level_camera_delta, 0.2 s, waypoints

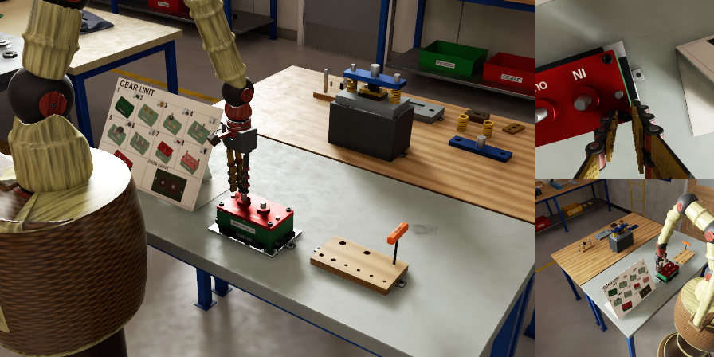R -72 882 1497, 1 100 1, -64 0 77, 19. Base. Camera 981, 0 50 87, 100 0 0

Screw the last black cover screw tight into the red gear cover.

R500501500499503500481 B500500500
